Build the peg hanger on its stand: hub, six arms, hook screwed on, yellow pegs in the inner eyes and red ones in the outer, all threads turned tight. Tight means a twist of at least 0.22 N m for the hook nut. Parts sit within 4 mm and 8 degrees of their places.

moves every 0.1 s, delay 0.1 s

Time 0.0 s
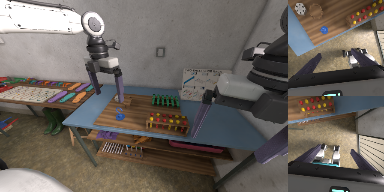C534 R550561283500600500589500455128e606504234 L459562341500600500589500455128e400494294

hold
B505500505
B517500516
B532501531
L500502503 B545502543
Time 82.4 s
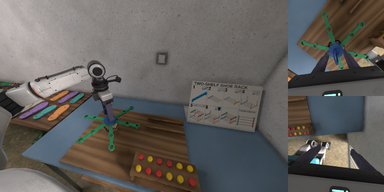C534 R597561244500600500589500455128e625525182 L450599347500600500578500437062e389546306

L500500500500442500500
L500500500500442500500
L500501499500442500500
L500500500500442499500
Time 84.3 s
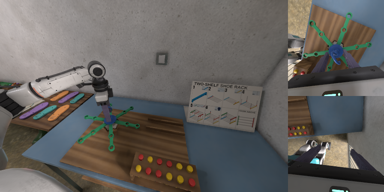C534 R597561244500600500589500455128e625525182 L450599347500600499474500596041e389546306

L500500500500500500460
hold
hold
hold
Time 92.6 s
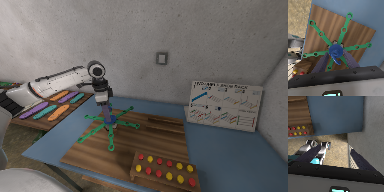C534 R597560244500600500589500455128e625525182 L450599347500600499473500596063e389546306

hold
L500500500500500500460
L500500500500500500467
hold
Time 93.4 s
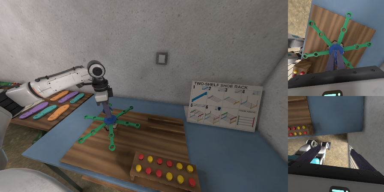C534 R597560244500600500589500455128e625525182 L450599347500600500476500597007e389546306

L500501500500537500500e500497500
L500501500500553500500
L500501499500558500500
L500501499500558500500
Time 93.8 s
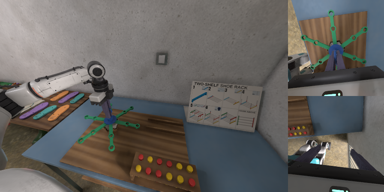C534 R597561244500600500589500455128e625525182 L450599347500600500541500591007e389546305

L500501499499558500500
L500501499499558501500
L500501499500559501500
L500501499500559500500e498496499
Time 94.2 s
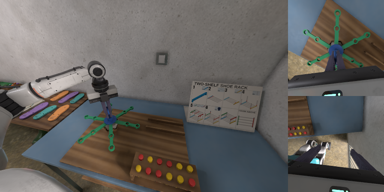C534 R597561244500600500589500455128e625525182 L450599347500600500597500526007e389546305

L499501499499558500500
L499501499499558500500
L500501499500558501500
L500501499500558501500
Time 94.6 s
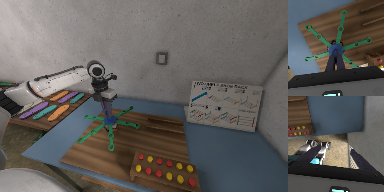C534 R597561244500600500589500455128e625525182 L450599347500600500581500442007e389545305

L499501499499559500500
L499501499499559500500
L499501499500558500500
L499501499500558500500
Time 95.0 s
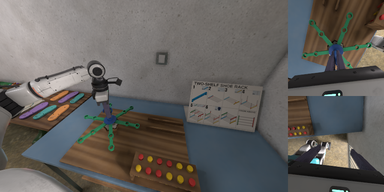C534 R597561244500600500589500455128e625525182 L450599347500600500506500400007e389546305

L499501500500558501500e501497501
L499501500500558501500
L499501500500558500500
L499501500500559500500
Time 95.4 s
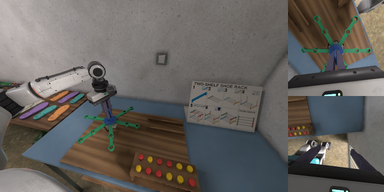C534 R597561244500600500589500455128e625525182 L450599347500600500427500432007e389546305

L499501500500559500500
L499501500500558500500
L500501500500558500500
L500501500500558500500
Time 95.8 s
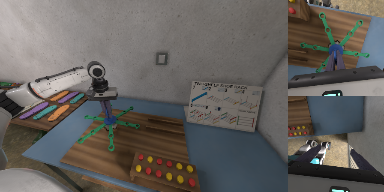C534 R597561244500600500589500455128e625525182 L450599347500600500401500514007e389546305

L500501500500559500500e499496500
L500501500500546500500
L500501500500522500500
hold
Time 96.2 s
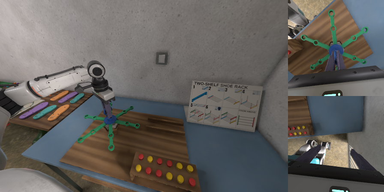C534 R597560244500600500589500455128e625525182 L450599347500600500428500570007e389545305

hold
L500501500500500500540
L500501500500499500540
L500501500500499500540
L500501500500500500540
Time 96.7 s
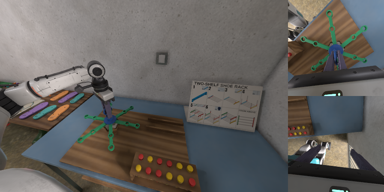C534 R597560244500600500589500455128e625525182 L450599347500600500428500570035e389545305

L500500500500500500527
hold
hold
hold
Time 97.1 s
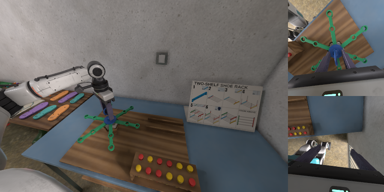C534 R597560244500600500589500455128e625525182 L450599347500600500428500570062e389545305

hold
hold
L500500500500496500500
L500500500500475500500
L500500500500454500500
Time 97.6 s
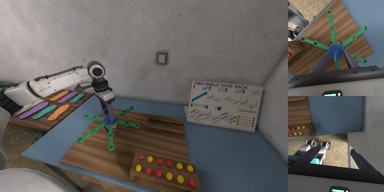C534 R597560244500600500589500455128e625525182 L450599347500600500423500564062e389545305

L500500500500444500500
L500500500500442500500
L501500500500442500500
L501500500500442500500
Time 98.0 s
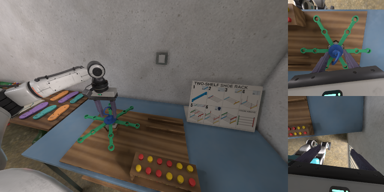C534 R597560244500600500589500455128e625525182 L450599347500600500401500486062e389545305

L500500500500441500500
L500500500500441500500e500498500
L500500501500442500500
L500500501500442500500
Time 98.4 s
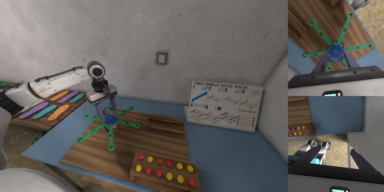C534 R597561244500600500589500455128e625525182 L450599347500600500449500414062e389546305

L499500500500442500500
L500500500500442500500
L500500499500442500500
L500500499499441500500e502497502
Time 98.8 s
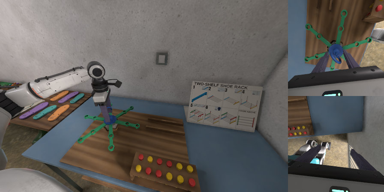C534 R597561244500600500589500455128e625525182 L450600347500600500534500406062e389546305

L500500500499441500500
L500500501500442500500
L500500500500442500500
L500500500500442500500
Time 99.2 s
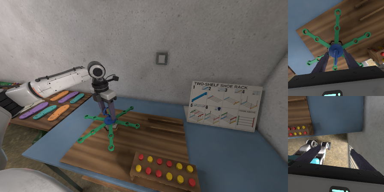C534 R597561244500600500589500455128e625525182 L450600347500600500594500467062e389546305

L500500500500442500500
L500500500500442500500
L500500500500442500500e498497499
L500500500500442500500
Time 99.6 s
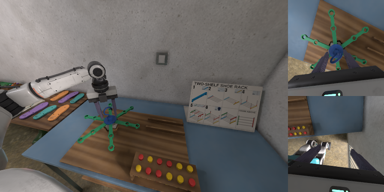C534 R597561244500600500589500455128e625525182 L450600347500600500586500552062e389546305

L500499500500441500500
L500500500500441500500
L500500500500442500500
L500500500500446500500
